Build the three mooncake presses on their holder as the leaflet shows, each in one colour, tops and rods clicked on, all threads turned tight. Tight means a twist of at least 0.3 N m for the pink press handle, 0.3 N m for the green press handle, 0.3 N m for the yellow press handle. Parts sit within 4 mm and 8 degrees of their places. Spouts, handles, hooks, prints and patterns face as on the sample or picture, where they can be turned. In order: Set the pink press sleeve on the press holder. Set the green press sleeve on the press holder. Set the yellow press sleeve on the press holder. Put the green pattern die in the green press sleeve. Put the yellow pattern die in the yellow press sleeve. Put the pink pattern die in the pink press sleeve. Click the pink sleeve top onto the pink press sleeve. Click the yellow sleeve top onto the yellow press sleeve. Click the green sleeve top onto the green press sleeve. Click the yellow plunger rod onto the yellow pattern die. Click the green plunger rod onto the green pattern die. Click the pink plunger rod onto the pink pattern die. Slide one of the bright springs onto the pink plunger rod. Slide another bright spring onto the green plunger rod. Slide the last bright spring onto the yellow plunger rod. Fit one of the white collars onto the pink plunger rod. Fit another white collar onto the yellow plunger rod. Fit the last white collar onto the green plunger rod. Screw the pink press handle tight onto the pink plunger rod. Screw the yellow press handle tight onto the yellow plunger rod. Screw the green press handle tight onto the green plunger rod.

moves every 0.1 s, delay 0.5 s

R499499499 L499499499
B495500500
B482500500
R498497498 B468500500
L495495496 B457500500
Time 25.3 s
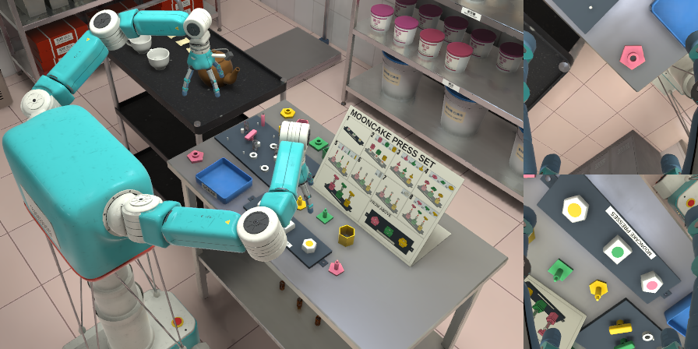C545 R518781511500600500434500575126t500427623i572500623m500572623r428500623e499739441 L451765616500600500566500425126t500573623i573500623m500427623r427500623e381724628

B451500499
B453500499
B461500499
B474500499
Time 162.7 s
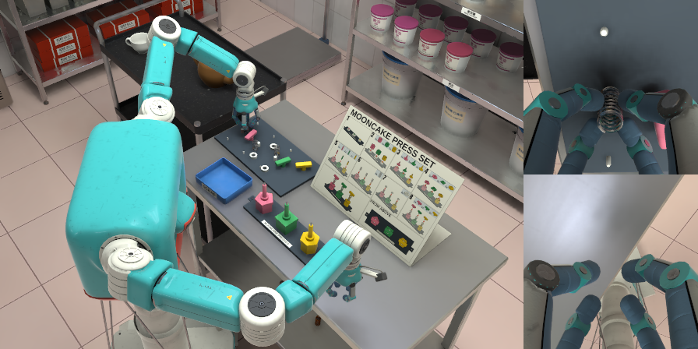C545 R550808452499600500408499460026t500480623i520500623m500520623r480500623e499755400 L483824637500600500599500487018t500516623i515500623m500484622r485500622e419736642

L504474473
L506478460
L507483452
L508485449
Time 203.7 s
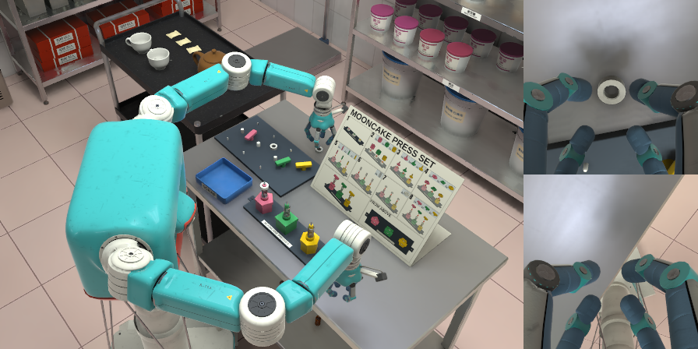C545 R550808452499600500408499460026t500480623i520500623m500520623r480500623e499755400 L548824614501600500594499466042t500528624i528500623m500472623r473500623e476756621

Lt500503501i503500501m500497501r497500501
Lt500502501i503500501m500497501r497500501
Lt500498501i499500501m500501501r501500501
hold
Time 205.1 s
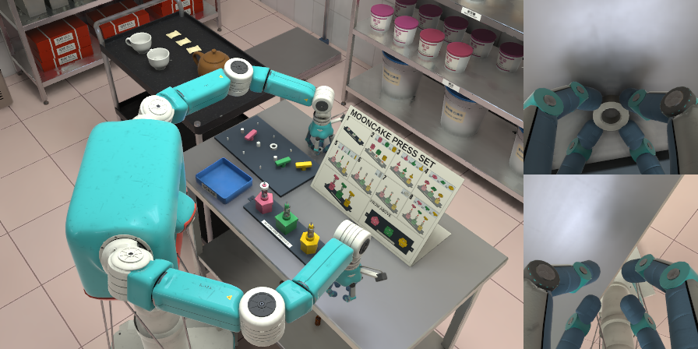C545 R550808452499600500408499460026t500480623i520500623m500520623r480500623e499755400 L548833613500600500594500466021t500517622i517500622m500483622r482500622e477761620

L477476473
L470481466500500501500
L468485461t500493497i490500496m500510496r509500496
L468487458
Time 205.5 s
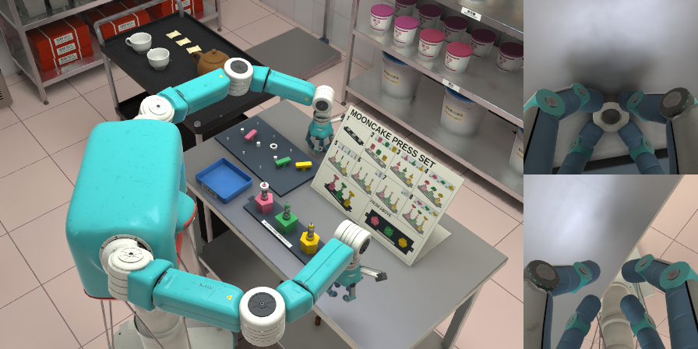C545 R550808452499600500408499460026t500480623i520500623m500520623r480500623e499755400 L548831613500600500594500466020t500517622i516500622m500484622r483500621e477760620

L470487457
L475486455t500494497i491500495m500509495
L480486452i491500496m500509496r508500497
L487487450t500495497i492500496m500508496r507500497
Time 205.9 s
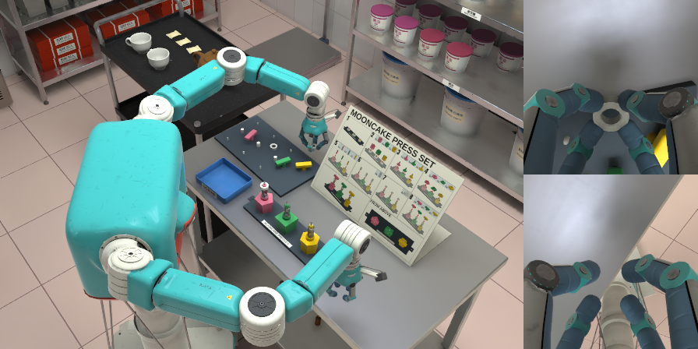C545 R550808452499600500408499460026t500480623i520500623m500520623r480500623e499755400 L539821603500600500594500466020t500517622i516500622m500484622r483500621e472753625

L493486449
L499486448r508500496e525494472
L504487448t500493497i490500495m500510495r510500495
L507487449i489500495m500511495r511500495
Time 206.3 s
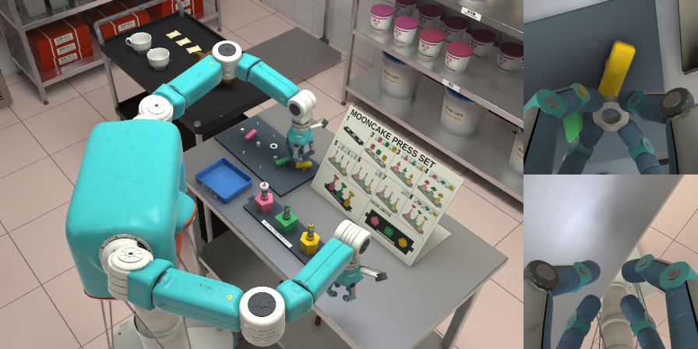C545 R550808452499600500408499460026t500480623i520500623m500520623r480500623e499755400 L527816584500600500594500466020t500517622i516500622m500483622r483500621e470749627

L507487449
L507487448500500500500
L507487448
L507486448
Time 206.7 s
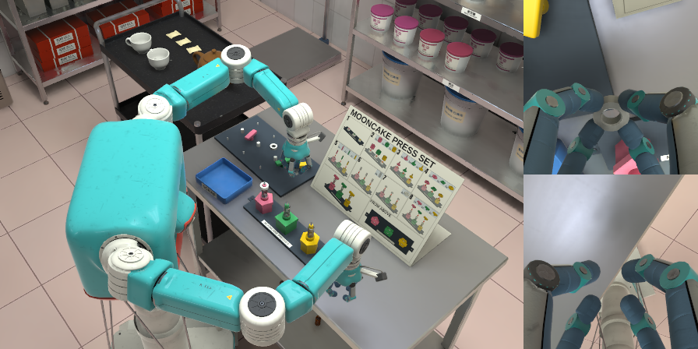C545 R550808452499600500408499460026t500480623i520500623m500520623r480500623e499755400 L524810561500600500594500466020t500517622i516500622m500483622r483500622e479748617

L507486449
L507487450
L506488453
L504490462
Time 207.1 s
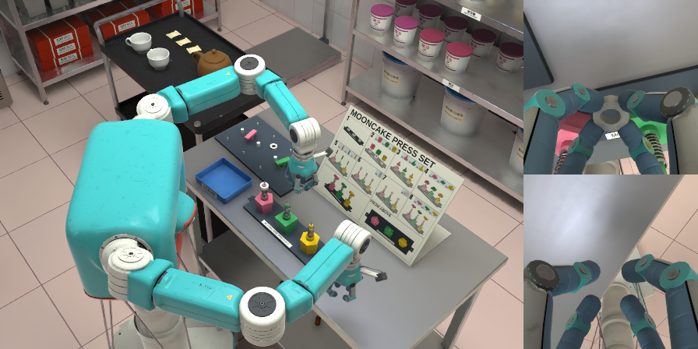C545 R550808452499600500408499460026t500480623i520500623m500520623r480500623e499755400 L528805538500600500594500466020t500517622i516500622m500484622r483500621e490746600

L503493474
L501496487
hold
L499498500
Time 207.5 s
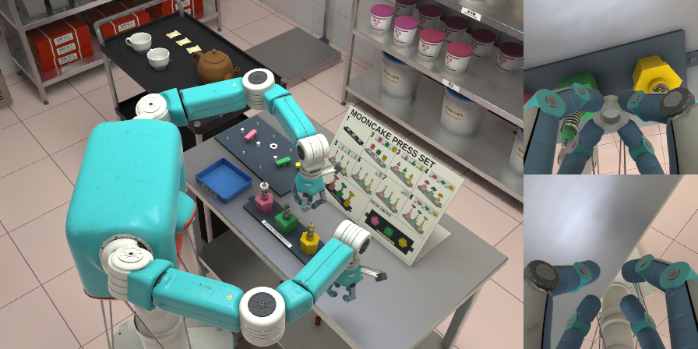C545 R550808452499600500408499460026t500480623i520500623m500520623r480500623e499755400 L532800516500600500594500466020t500517622i516500622m500484622r483500621e497745579

hold
L499500500
L499508501501500499500
L499515502501500498500
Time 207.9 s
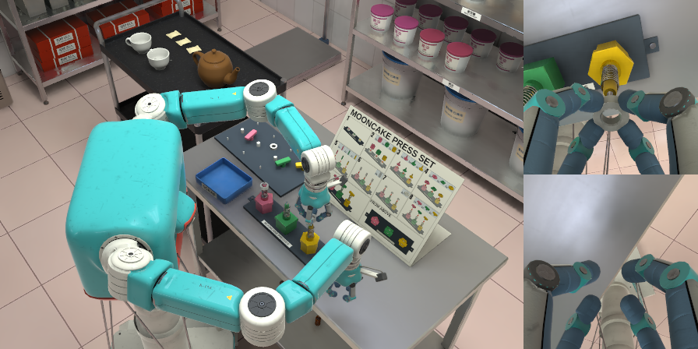C545 R550808452499600500408499460026t500480623i520500623m500520623r480500623e499755400 L534797503500600500594500466020t500517622i516500622m500484622r483500621e497744566

L499515501
L499511501
L499509500
L499509500
L499505500
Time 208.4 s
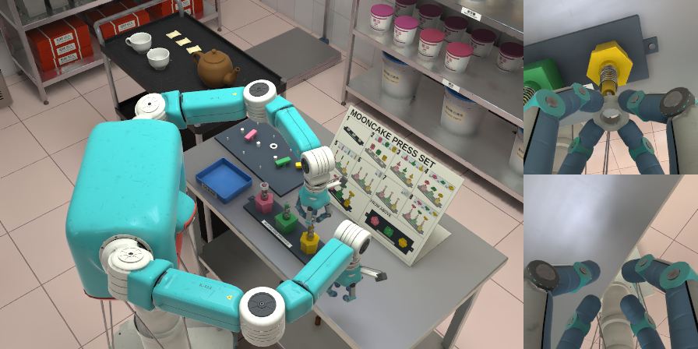C545 R550808452499600500408499460026t500480623i520500623m500520623r480500623e499755400 L534799503500600500594500466020t500517622i516500622m500484622r483500621e498744566

hold
hold
Lt500494497i491500496m500508496r508500496
Lt500498499i497500499m500503499r503500499
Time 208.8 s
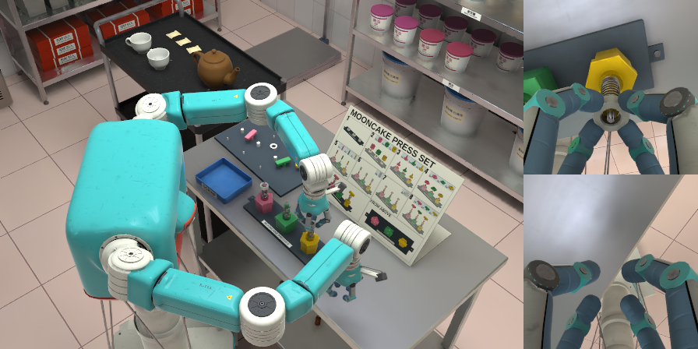C545 R550808452499600500408499460026t500480623i520500623m500520623r480500623e499755400 L534805504502600501594499466020t500517622i516500622m500484622r483500621e498747567

L499498500t500501500i501500500m500499500r499500500
L499496500t500502500i502500500m500498500r498500500
L499487500t500503500i503500500m500497500r497500500
L498477502t500504500i504500500m500496500r496500500
L496475513500502500500t500507501i507500501m500493501r493500501
L493480526500503500500t500506501i507500501m500493501
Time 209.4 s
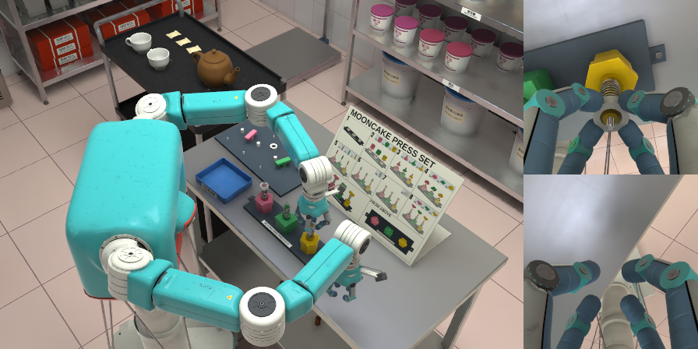C545 R550808452499600500408499460026t500480623i520500623m500520623r480500623e499755400 L534806504502600501594499466021t500517622i517500622m500483622r483500622e498748567

L491493539500503500500t500505501r495500501
L489505546500504500500
L488510549500504501500i502500500
L488511550500503501500m500499500
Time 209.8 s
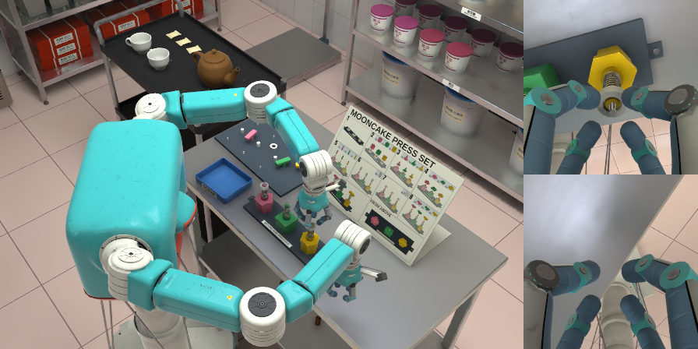C545 R550808452499600501408499460026t500480623i520500623m500520623r480500623e499755400 L533800505502600501594499466028t500521622i520500622m500480622r479500622e498745567

L488511550500503500500
L488510550500504500500
L488510550500504500500
L488511550500503500500r499500500e474501540
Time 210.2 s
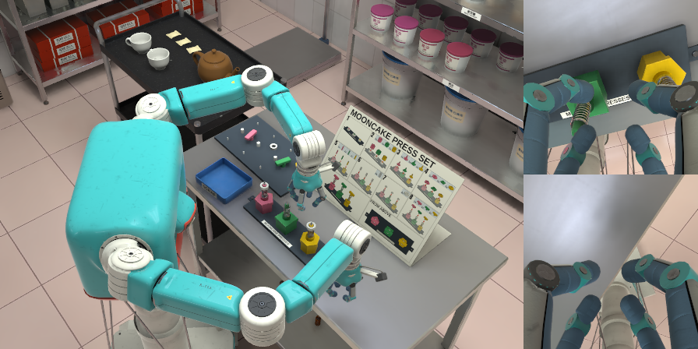C545 R550808452499600501408499460026t500480623i520500623m500520623r480500623e499755400 L529799522502600500592499461039t500527623i526500623m500474623r474500623e495743584

L489511549500503501500
L489510549501504501500
L489510550501504500500
L488510550500503500500
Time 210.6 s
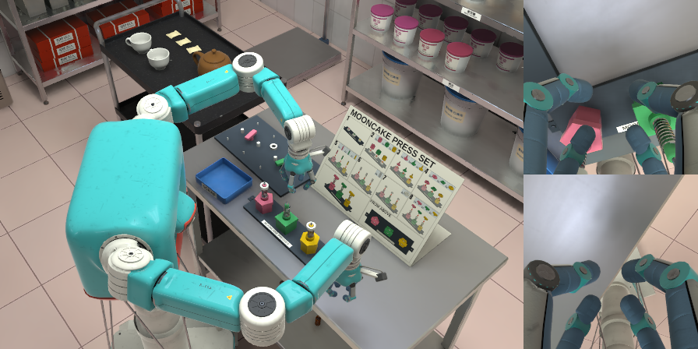C545 R550808452499600501408499460026t500480623i520500623m500520623r480500623e499755400 L525804542501600500590499456040t500527623i527500623m500473623r474500623e488746604

L488510549500503500500
L489510549500503500500
L489510549500504500500
L488510549500504500500
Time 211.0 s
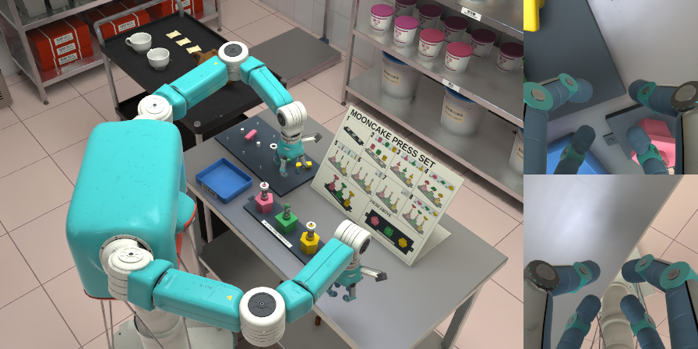C545 R550808452499600501408499460026t500480623i520500623m500520623r480500623e499755400 L519810566501600501587499451040t500527623i527500623m500473623r473500623e476746621

L488510549500503500500
L490509546500503500500e475495510
L492507536e481496507
L494505524500502500500e488497504
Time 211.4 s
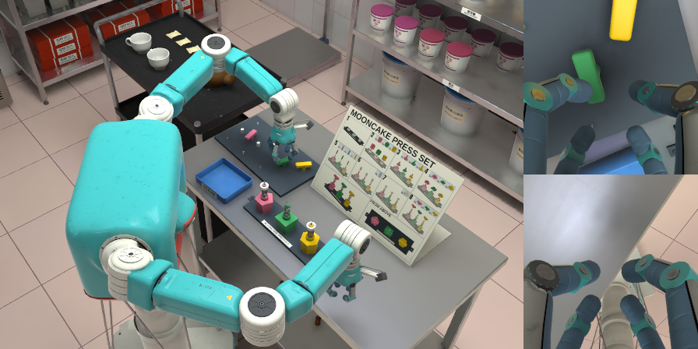C545 R550808452499600501408499460026t500480623i520500623m500520623r480500623e499755400 L514815589501600500585499447040t500527623i527500623m500473623r473500623e461747633

L496502513
hold
hold
hold
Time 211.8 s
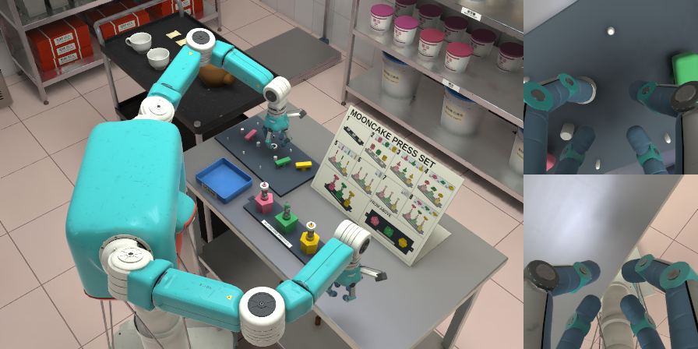C545 R550808452499600500408499460026t500480623i520500623m500520623r480500623e499755400 L510819607501600500582500443040t500527623i527500623m500473623r473500623e447746639

L499509499t500498500i499500500m500501500r501500500
L498519499t500494498i493500498m500507498r507500498
L498520500t500499500i499500500m500501500r501500500
L499515500t500495498i494500498m500506498r506500498
L500508500t500501501i501500501m500499501r500500501
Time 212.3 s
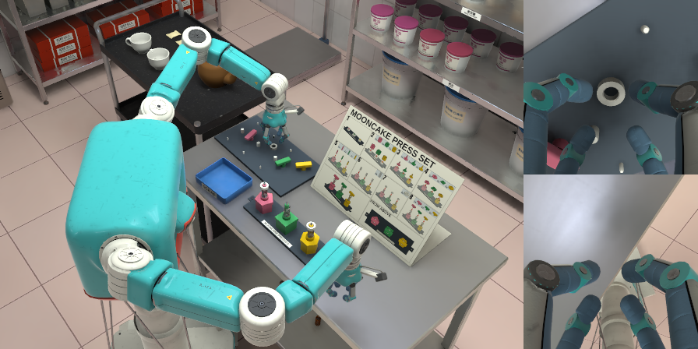C545 R550808452499600500408499460026t500480623i520500623m500520623r480500623e499755400 L508821614500600500581500441040t500527623i527500623m500473623r473500623e444745640

Lt500497499i497500499m500503499r503500499
Lt500495498i492500497m500508497r508500497
Lt500502501i501500501m500499501r499500501
Lt500499502i500500502m500500502r500500502
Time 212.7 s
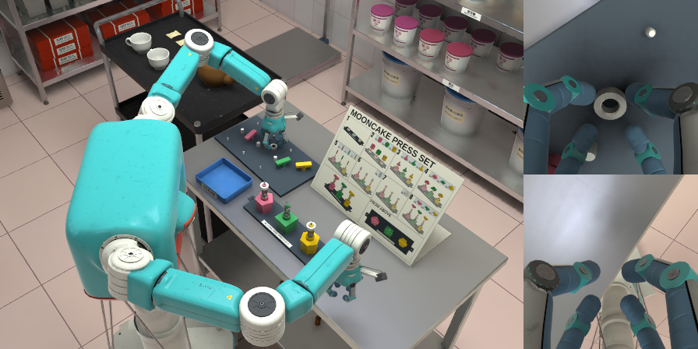C545 R550808452499600500408499460026t500480623i520500623m500520623r480500623e499755400 L508827614500600500581500441033t500523622i523500622m500477622r476500622e445747640

Lt500499502i505500503m500495503r495500503
L499499500t500496501i503500501m500497501r497500501
Lt500496498i494500498m500506498r506500498
Lt500493496i487500495m500513495r513500495
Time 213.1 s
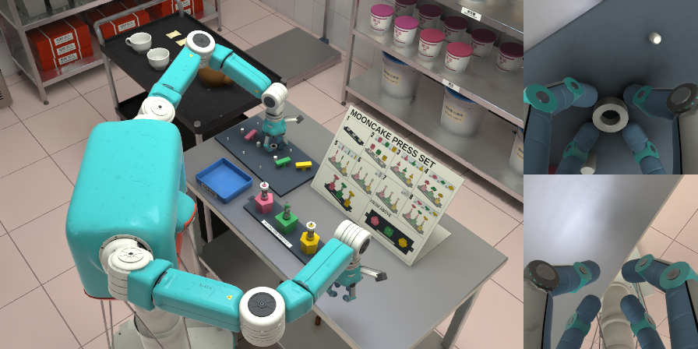C545 R550808452499600500408499460026t500480623i520500623m500520623r480500623e499755400 L508830614500600500581500441031t500522622i522500622m500478622r478500622e446748640

Lt500490495i483500493m500517493r517500493
hold
Lm500512495r511500495
L499497500i489500495
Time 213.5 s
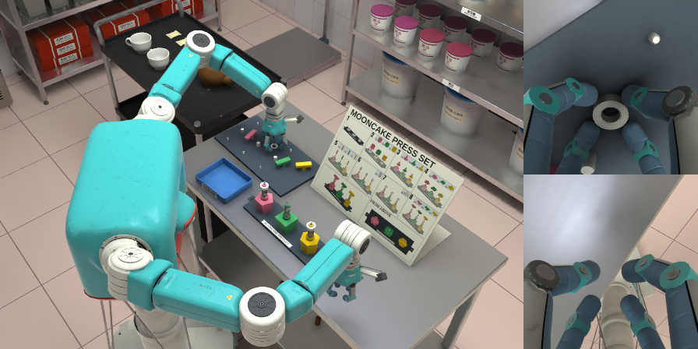C545 R550808452499600501408499460026t500480623i520500623m500520623r480500623e499755400 L508829614501600500581500441029t500520624i523500623m500478623r477500623e446748640

L499487500
L499477497
L500474483
L502476468
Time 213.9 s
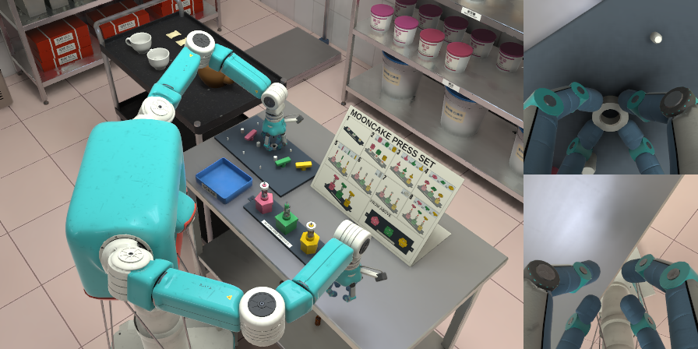C545 R550808452499600500408499460026t500480623i520500623m500520623r480500623e499755400 L508830614500600500581500441021t500517622i517500621m500483622r483500621e446748640

L504480457
L504483451
L503485450
L503485450e531500483
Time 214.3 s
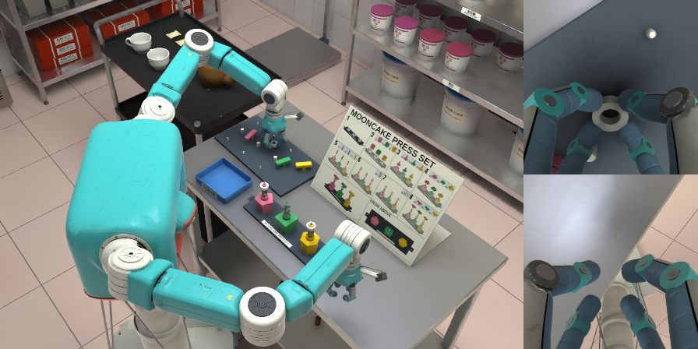C545 R550808452499600500408499460026t500480623i520500623m500520623r480500623e499755400 L508825614500600500581500441021t500517622i517500621m500483622r483500621e445747640

L504486450e532496480
L504486449e534497476
L503485449e534499473
L503485450500500500500
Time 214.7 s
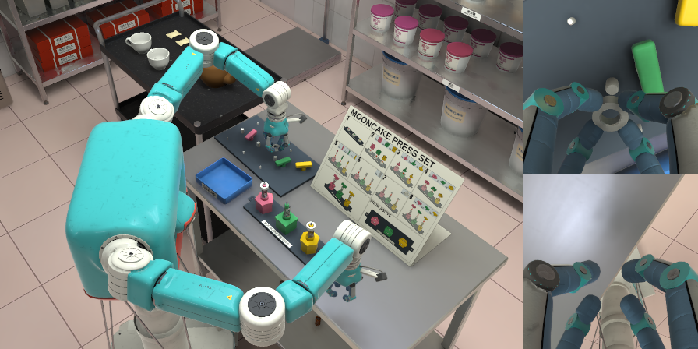C545 R550808452499600500408499460026t500480623i520500623m500520623r480500623e499755400 L510816596501600500581500441021t500517622i517500621m500483622r483500621e452746637

L504485450
L504485450
L504486450
L504486450
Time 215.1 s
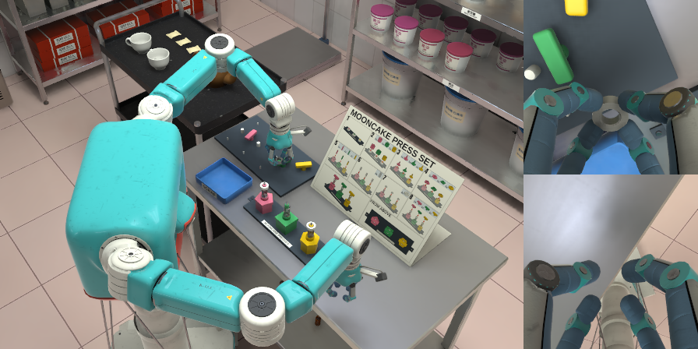C545 R550808452499600500408499460026t500480623i520500623m500520623r480500623e499755400 L512811574501600500581500441021t500517622i517500621m500483622r483500621e466745629

L503485451
L503486454i489501495r511501495
L502489463i489501495r511501495
L501492474i489501495r511501495
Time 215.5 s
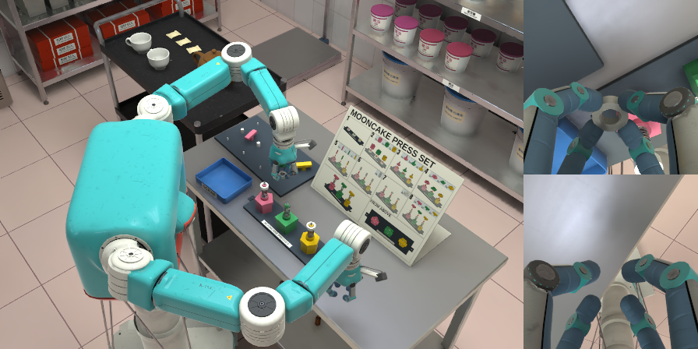C545 R550808452499600500408499460026t500480623i520500623m500520623r480500623e499755400 L514805551500600500581500441021t500517622i517500621m500483622r483500621e480744615

L500495487i489501495r511501495
Li489502495m500512494r511502495
Li489502495r511502495
Li489502495r511502495
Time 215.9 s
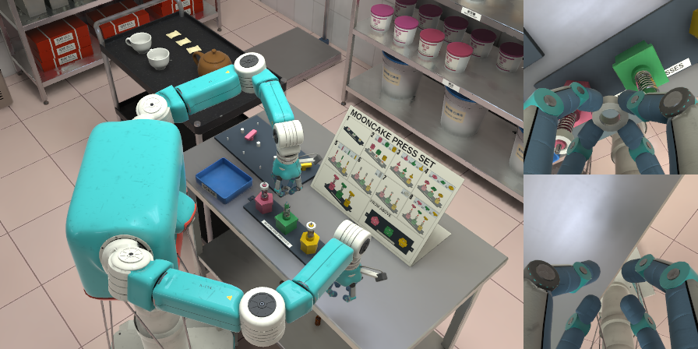C545 R550808452499600500408499460026t500480623i520500623m500520623r480500623e499755400 L517799530500600500581500441021t500517622i517500621m500483622r483500621e491743598

L499500500i489502495r511502495
L499508501i489502495r511502495
L499516502i489502495r511502495
L499516501i489502495r511502495
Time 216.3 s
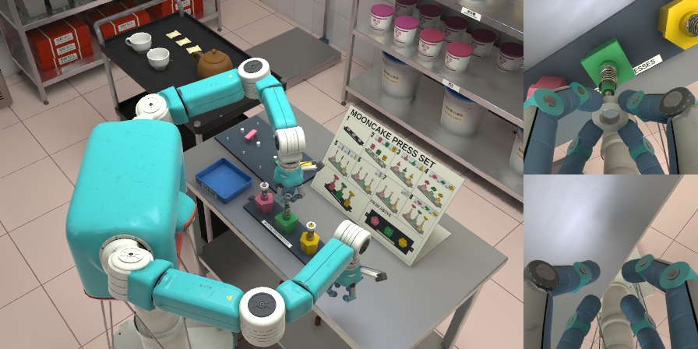C545 R550808452499600500408499460026t500480623i520500623m500520623r480500623e499755400 L517797523501600500581500441021t500517622i517500621m500483622r483500621e493742591

L499512500i489502495r511502495
L499510500i489502495r511502495
L499508500i489502495r511502495
L499504500i489502495r511502495
Li489502495r511502495
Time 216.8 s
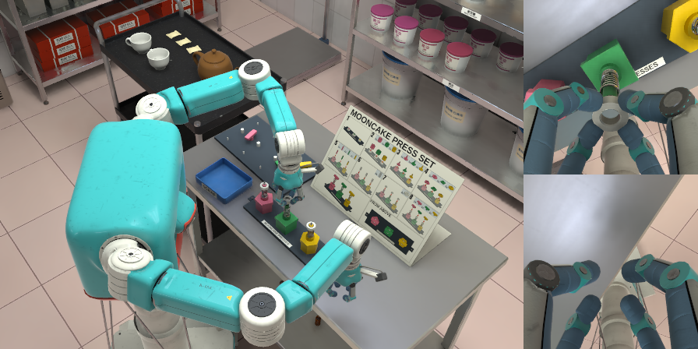C545 R550808452499600500408499460026t500480623i520500623m500520623r480500623e499755400 L517801523500600500581500441021t500517622i517500621m500483622r483500621e493744592

Li489502495r511502495
L499500501i489502495r511502495
Lt500495498i492502497m500509497r508502497
Lt500498499i497501499m500503499r503501499
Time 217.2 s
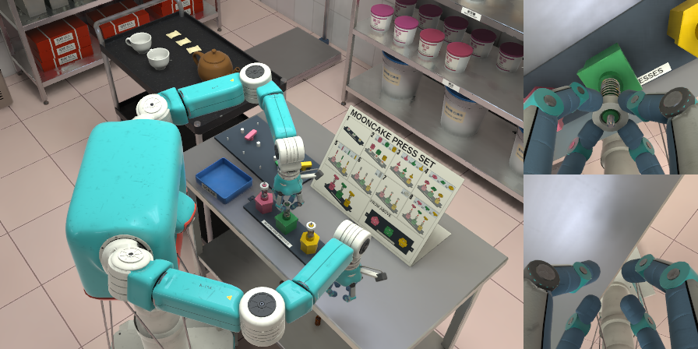C545 R550808452499600500408499460026t500480623i520500623m500520623r480500623e499755400 L517806523500600500581500441021t500517622i517500621m500483622r483500621e494747592

L499499500t500501500i501500500m500499500r499500500
Lt500502500i502500500m500498500r498500500
L499497500t500503500i503500500m500497500r497500500
L499488500t500504500i504500500m500496500r496500500
L499478502500499500500t500511501i510500501m500490501r490500501
L496474512501495500500i510500501m500490501r490500501
L492477523501492500500t500508501
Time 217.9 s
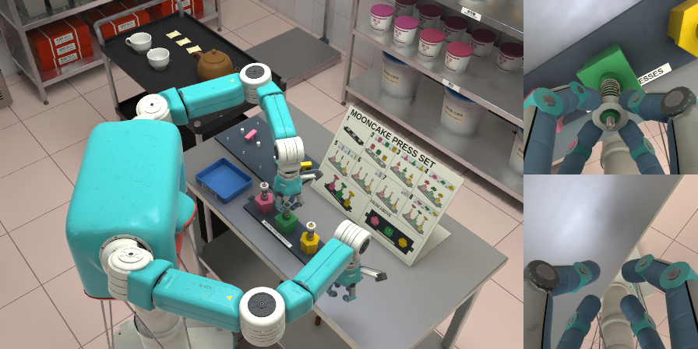C545 R550808452499600500408499460026t500480623i520500623m500520623r480500623e499755400 L517806523501600500581499441023t500518622i519500622m500481622r482500622e494747592

L488489536500491500500r495500500e483489534
L486501545500490500500i502500500m500498500r497500500
L486507548500490500500
L486508548500490500500i501500500m500499500
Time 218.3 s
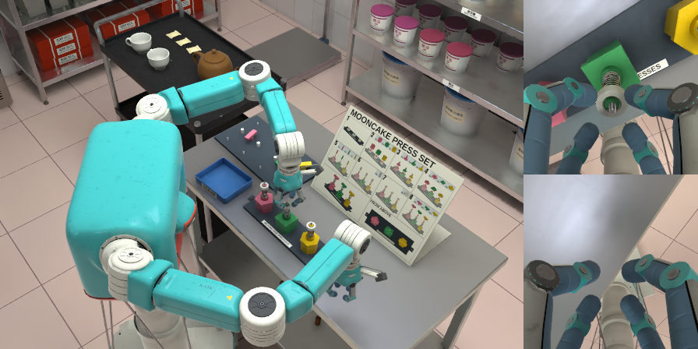C545 R550808452499600501408499460026t500480623i520500623m500520623r480500623e499755400 L517800524500600500582500443036t500525623i524500622m500476623r476500622e493744592

L485507548500490500500
L485507548500490500500
L486507548500491500500
L486507548500491500500
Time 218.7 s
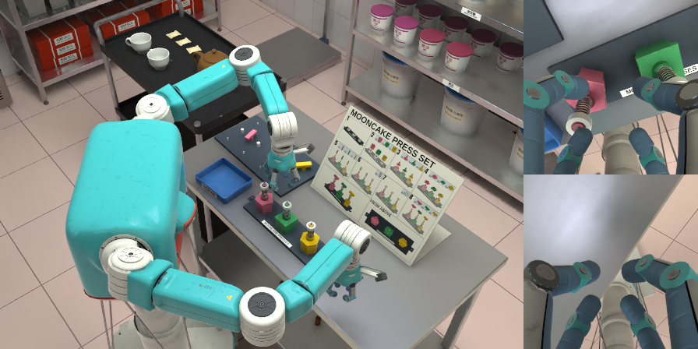C545 R550808452499600501408499460026t500480623i520500623m500520623r480500623e499755400 L512798541501600501589500455047t500531623i530500623m500470623r469500623e486740605

L486507548500490500500
L485506548500490500500
L485506548500490500500
L486507547500490500500
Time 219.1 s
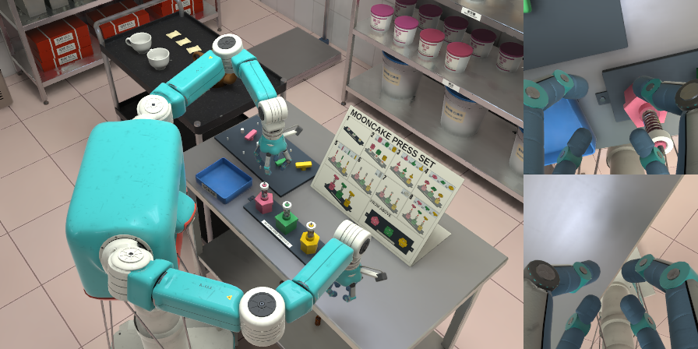C545 R550808452499600501408499460026t500480623i520500623m500520623r480500623e499755400 L506801562501600500595499469048t500531623i531500623m500469623r469500623e472741623

L486507548500491500500
L486507548500491500500
L486507548500490500500
L486507547500490500500
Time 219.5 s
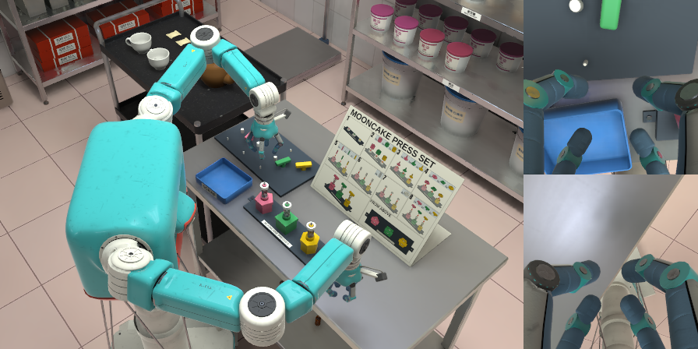C545 R550808452499600501408499460026t500480623i520500623m500520623r480500623e499755400 L499805583501600500599499484048t500531623i531500623m500469623r469500623e453741636

L487508546500490500500
L488509542501491500500
L492513528501493500500
L496516513500494500500
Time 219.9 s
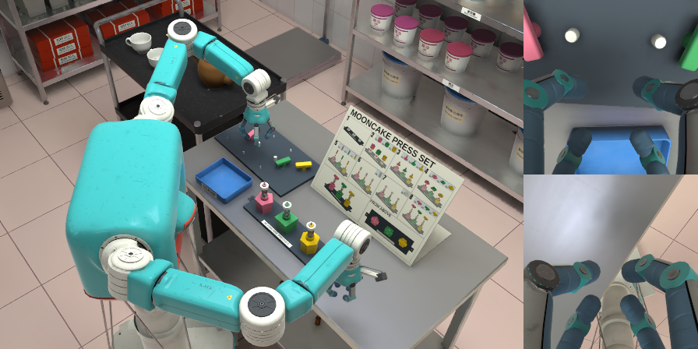C545 R550808452499600500408499460026t500480623i520500623m500520623r480500623e499755400 L493809605501600500600499498048t500531623i531500623m500469623r469500623e434739641

L498511504
hold
hold
hold
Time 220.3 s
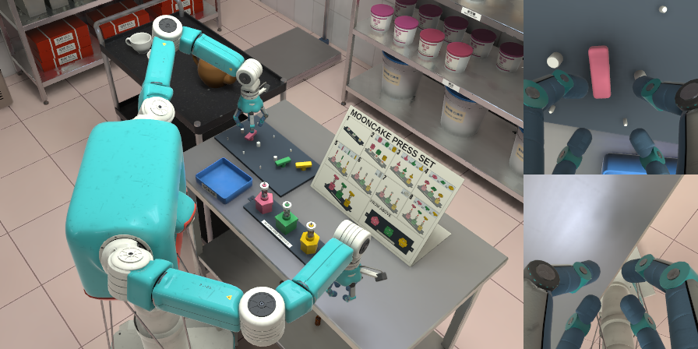C545 R550808452499600500408499460026t500480623i520500623m500520623r480500623e499755400 L487813624501600500599499513048t500531623i531500623m500469623r469500623e421736642

L501509499
L502519499
L501520500
L501516500
